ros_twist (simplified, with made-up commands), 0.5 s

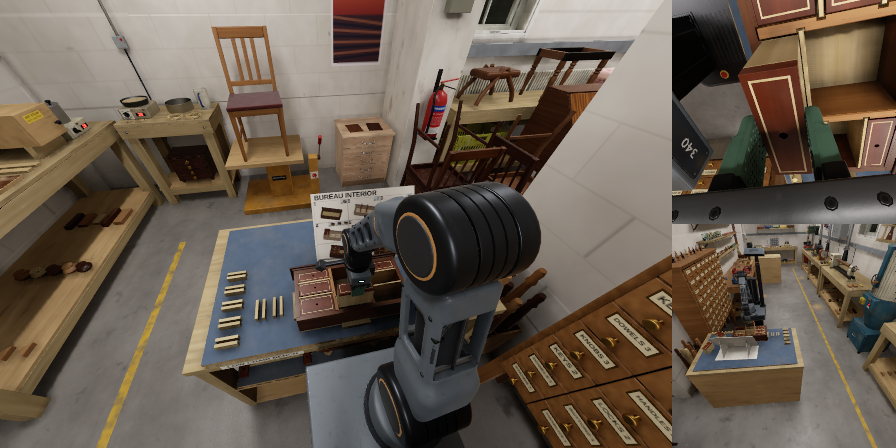R 353 25 959, -8 0 -100, 100 -1 -8, 36. Base. Head -11 44. Camera 20 151 1562, 70 -14 -70, -19 -98 0

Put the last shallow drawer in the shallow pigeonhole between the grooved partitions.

twist: {linear: {x: -0.002, y: -0.001, z: -0.100}, angular: {x: 0.00, y: 0.00, z: 0.00}}
gripper: {position: 0.000}
cmd_vel: {linear: {x: 0.000, y: 0.000}, angular: {z: 0.000}}
head: {pan: 0.00, tilt: 0.00}
